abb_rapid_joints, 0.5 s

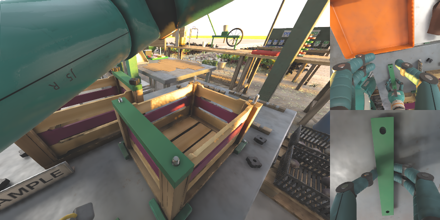R joints 85 19 -94 108 -113 74 118, 269 48 16, -1 1 -100, -99 13 1, 26, tips 0 -21 144, 12 22 146, -12 22 146. L joints 101 106 -87 138 -78 78 31, 299 329 252, 0 0 -100, 93 -36 0, 39, tips 0 29 145, 12 -27 146, -12 -28 147. Torso joints 471. Base. Head -46 34. Camera 169 -64 300, 58 -59 -56, -72 -70 0
T_ROB_R: MoveAbsJ [84.5,19.1,-94.4,108.2,-112.8,73.9,118.2], vmax, fine, tool0;
T_ROB_R: g_MoveTo 25.6;
T_ROB_R: Set_thumb [0.0,-20.8,144.2];
T_ROB_R: Set_index [11.5,21.9,145.9];
T_ROB_R: Set_middle [-11.5,22.0,145.7];
T_ROB_L: MoveAbsJ [100.7,106.3,-87.0,138.4,-77.8,78.4,30.5], vmax, fine, tool0;
T_ROB_L: g_MoveTo 39.4;
T_ROB_L: Set_thumb [0.0,29.0,145.1];
T_ROB_L: Set_index [11.5,-27.5,146.2];
T_ROB_L: Set_middle [-11.5,-27.6,146.8];
Set_torso [470.7];
Set_base [0.0,0.0,0.0];
Set_head [-45.9,34.2];

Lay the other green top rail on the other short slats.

T_ROB_R: MoveAbsJ [90.4,21.9,-89.5,114.2,-106.0,77.6,120.2], vmax, fine, tool0;
T_ROB_R: g_MoveTo 10.7;
T_ROB_R: Set_thumb [0.0,7.1,130.4];
T_ROB_R: Set_index [11.5,-3.1,135.9];
T_ROB_R: Set_middle [-11.5,-2.0,136.7];
T_ROB_L: g_MoveTo 39.6;
T_ROB_L: Set_thumb [0.0,29.1,145.1];
T_ROB_L: Set_index [11.5,-27.6,146.2];
T_ROB_L: Set_middle [-11.5,-27.7,146.7];
Set_base [0.0,-0.1,0.0];
Set_head [-45.8,34.3];
